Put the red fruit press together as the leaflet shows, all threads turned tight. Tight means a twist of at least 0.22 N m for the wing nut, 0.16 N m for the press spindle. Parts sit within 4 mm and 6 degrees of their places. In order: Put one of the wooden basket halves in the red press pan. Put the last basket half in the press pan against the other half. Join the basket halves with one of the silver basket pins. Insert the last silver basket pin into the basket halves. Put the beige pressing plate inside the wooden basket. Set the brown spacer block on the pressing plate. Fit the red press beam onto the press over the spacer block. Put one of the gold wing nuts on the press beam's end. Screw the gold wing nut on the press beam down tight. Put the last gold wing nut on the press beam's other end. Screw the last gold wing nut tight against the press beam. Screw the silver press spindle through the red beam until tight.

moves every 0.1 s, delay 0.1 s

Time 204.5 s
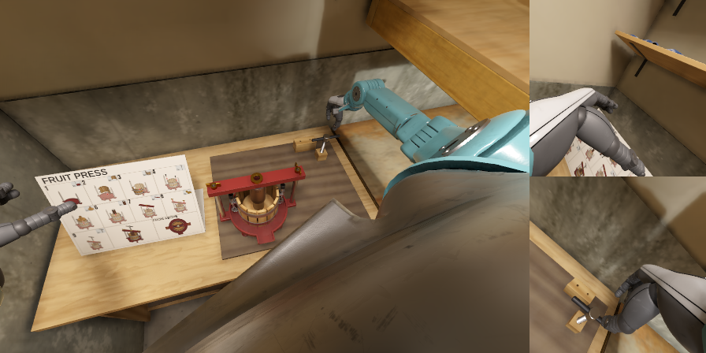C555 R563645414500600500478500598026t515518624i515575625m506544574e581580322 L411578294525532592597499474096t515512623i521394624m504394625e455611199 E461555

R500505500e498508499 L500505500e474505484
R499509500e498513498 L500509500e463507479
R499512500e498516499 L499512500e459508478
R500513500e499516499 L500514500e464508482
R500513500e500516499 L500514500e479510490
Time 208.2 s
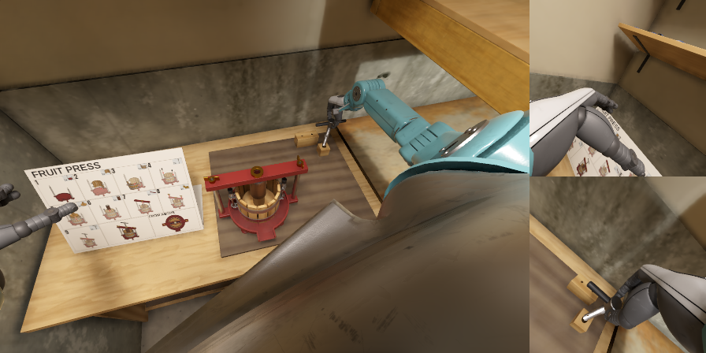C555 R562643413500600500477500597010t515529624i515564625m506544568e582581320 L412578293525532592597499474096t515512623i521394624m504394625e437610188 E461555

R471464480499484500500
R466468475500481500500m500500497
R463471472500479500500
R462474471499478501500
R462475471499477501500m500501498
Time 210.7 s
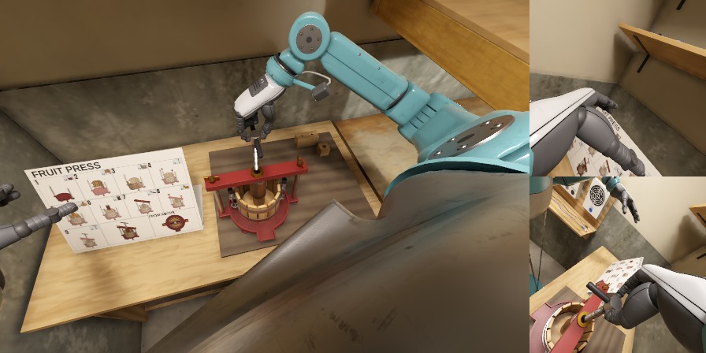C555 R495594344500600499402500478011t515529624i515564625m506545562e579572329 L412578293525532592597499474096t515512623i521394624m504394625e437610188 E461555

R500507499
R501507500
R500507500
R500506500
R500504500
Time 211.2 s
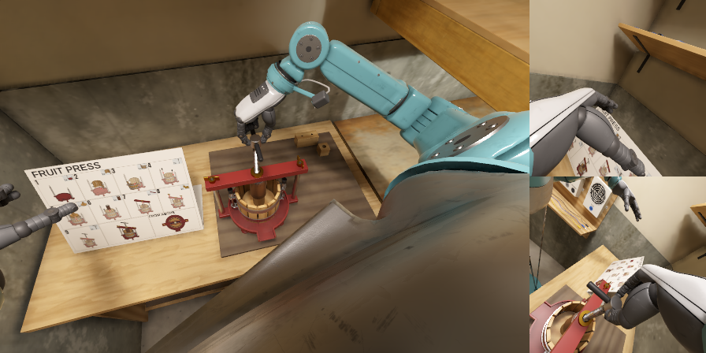C555 R495597344500600500402500478011t515529624i515564625m506545562e580573328 L412578293525532592597499474096t515512623i521394624m504394625e437610188 E461555

hold
hold
hold
hold
R500498500500508500500
R500499500500518500500e507502494
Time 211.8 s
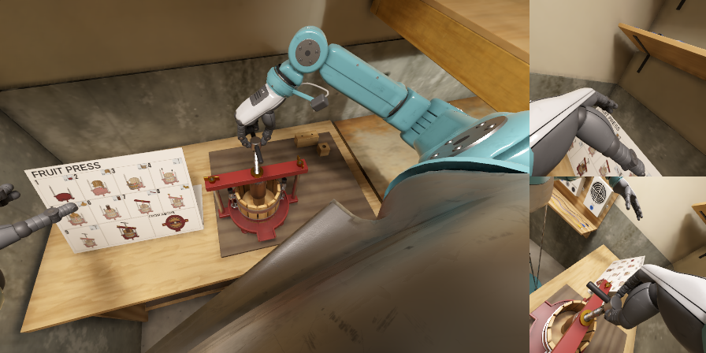C555 R495599344500600500402500479011t515529624i515564625m506545562e580574327 L412578293525532592597499474096t515512623i521394624m504394625e437610188 E461555

R500499500500528500500
R500499500500534500500
R500499500500532500500
R500499500500527500500t502514496i502486496
R499498499499516498500t501505499i501495499
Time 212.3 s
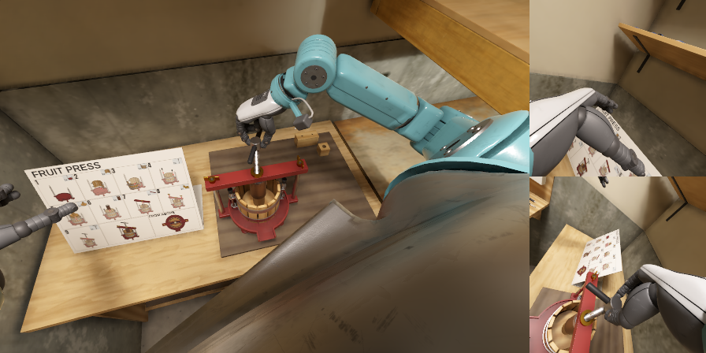C555 R495599344500600500405500531011t514529624i515564625m506545562e584575324 L412577293525532592597499474096t515512623i521394624m504394625e437610188 E461555

R498497499498505496500t500499500i500501500
R497496501497500493500t500499500i500501500
R498495503496500490500t500499500i500502500
R502495509495500488500t500499500i500502500
R507495514495500489500t501496500i500505500m500500502
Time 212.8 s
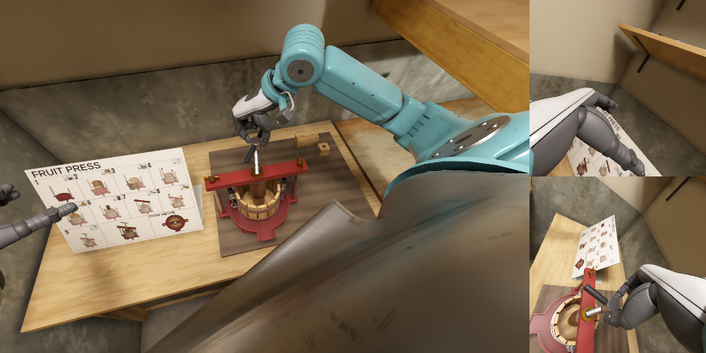C555 R495597345512599495409513539015t514526625i515566626m506545562e577575328 L412577293524532592597499474096t515512623i521394624m504394625e437610188 E461555

R519497514496500492500t501490500i500510500m500499506
R530498508498500494500t501486500i500515500
R537499492m500500506e532486489
R535500475500499499500i500506499m500500506
R517501461i500501500m500500505
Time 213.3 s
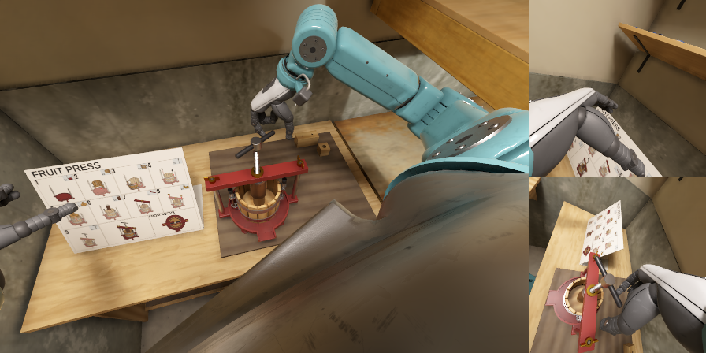C555 R508595346523597491411525538036t515513625i515583626m506544569e582569329 L412578293525532591597499474096t515512623i521394624m504394625e437609188 E461555

R495501458499498499500m500500504
R473501469i501499500m500500502
R458500486499498500500
R457500508500498500500
R466501527500497500500
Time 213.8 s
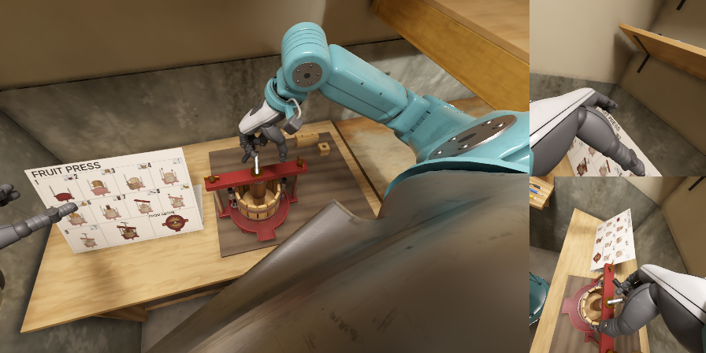C555 R499596332524597491410526535037t515511625i515581625m506544574e577573329 L412578293524532592597499474096t515512623i521394624m504394625e437610188 E461555

R486501540500497500500
R507501544500497501500
R527501534500497501500
R541501518501497500500i499501500
R543501495501497500500e547483484
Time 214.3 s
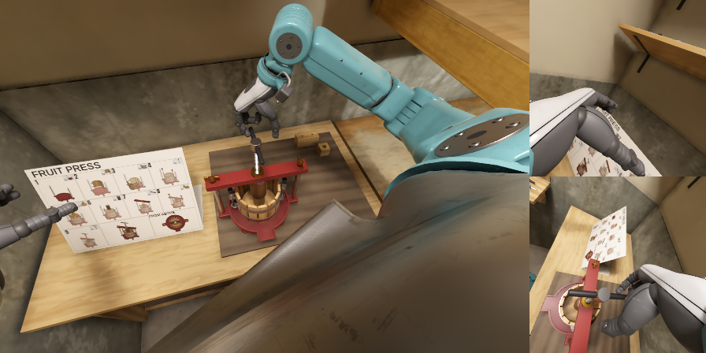C555 R500596350524597492408526530038t515511625i516584625m506544574e573572332 L412577293525532592597499474096t515512623i521394624m504394625e437610188 E461555

R536501475500497500500i499499500e544482481
R516501461500496500500i500498500
R496501458500496499500i500497500
R475501467499496499500
R461500482499496500500
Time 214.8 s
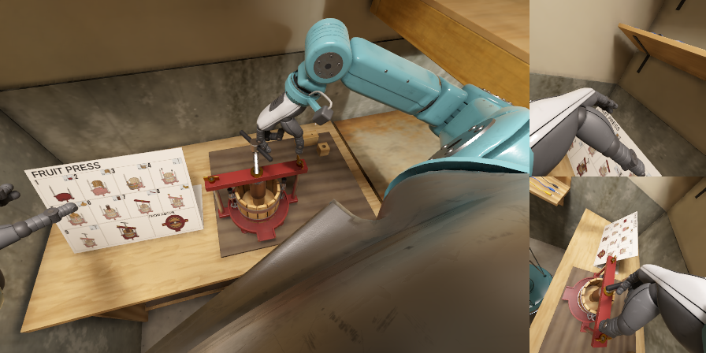C555 R509597336525597494407526524037t515511625i514582625m506544574e589566326 L412577293525532592597499474096t515512623i521394624m504394625e437610188 E461555

R457500504500495500500i501500501
R463501524500495500500
R482501539500495500500
R502501545500496501500i500502500
R524501537500496501500
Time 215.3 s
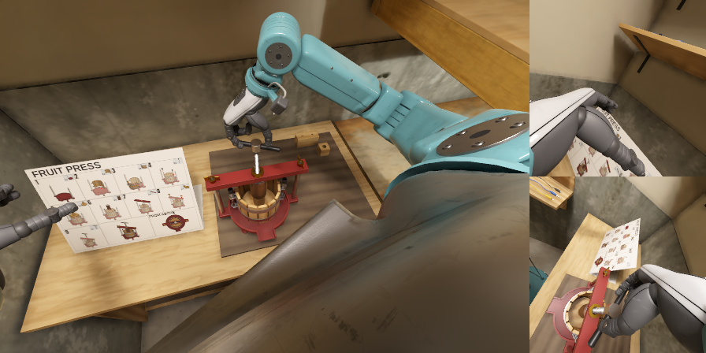C555 R494597345526596496405526516036t515511625i516580626m506544574e569574333 L412578293524532592597499474096t515512623i521394624m504394625e437610188 E461555

R539501522500495500500i500502500
R543501500501495500500e544484486
R538501480501496500500i500500499
R521501464500496500500
R500501457499495500500i500498499
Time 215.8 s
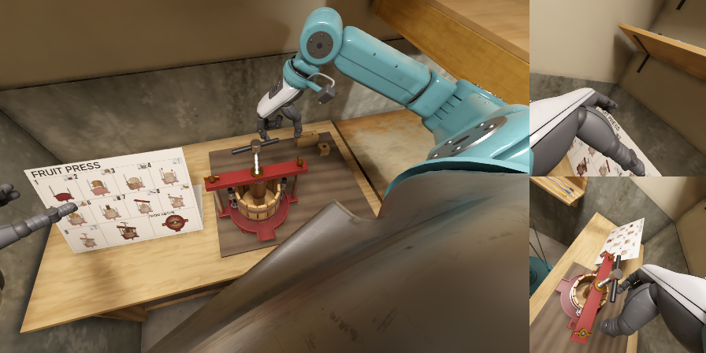C555 R512597347526597499404526508038t515511625i515584625m506544574e586565328 L412577293525532591597499474096t515512623i521394624m504394625e437610188 E461555

R478501465499495500500i500498500
R463501479500495499500
R460500499500496499500
R466500515500496500500
R479500520
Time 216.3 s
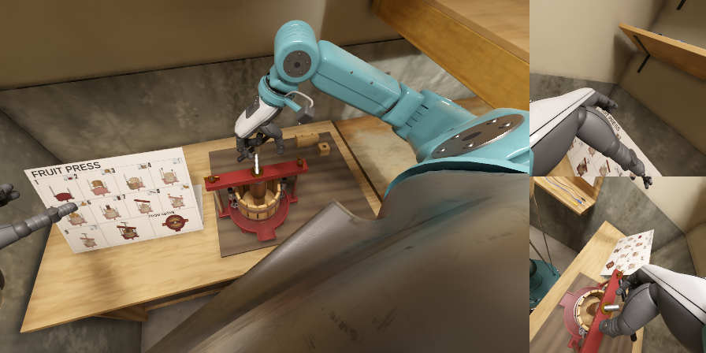C555 R498598336526596501404526500036t515511625i515580625m506544574e576572331 L412577293524532592597499474096t515512623i521394624m504394625e437610188 E461555

R492500517500498501500i500502500
R499500510
R500500504500500500500i500502501
hold
hold
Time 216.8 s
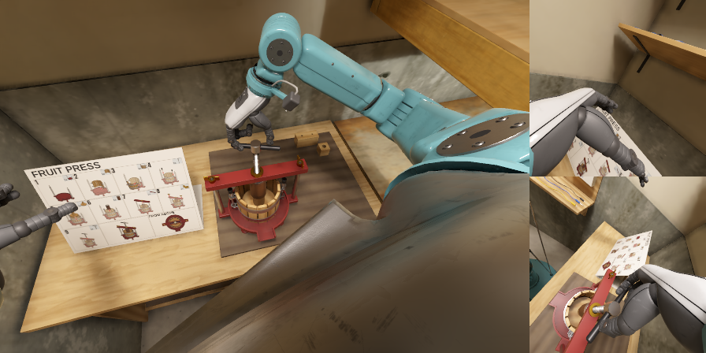C555 R494598342526597501403526497037t515511625i515582626m506544574e569573333 L412577293525532592597499474096t515512623i521394624m504394625e437610188 E461555

R499501507500499500500
R498501514
R505501524500498500500i499501499
R516501530500497500500
R532500523500497500500
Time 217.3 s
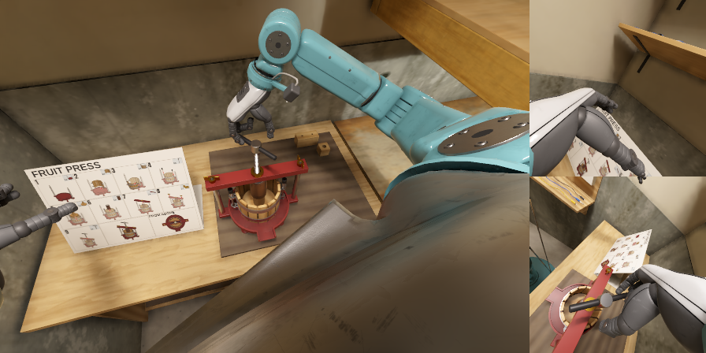C555 R496598350526597501404526495037t515511625i515583626m506544574e569572334 L412577293525532592597499474096t515512623i521394624m504394625e437610188 E461555

R542501507500497500500
R539501485501496500500i500498500
R528501468501496500500i500497500e537484484
R506501459500497499500
R485501460499497500500i501497500
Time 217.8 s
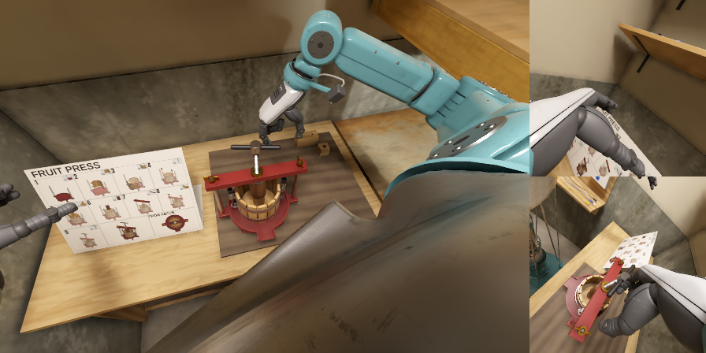C555 R512598345525597504404526489038t515511625i514583625m506544574e587564329 L412577293525532591597499474096t515512623i521394624m504394625e437609188 E461555

R467501474499497500500
R458501492499497500500
R459501514
R470501532500498500500
R491501542i500503501
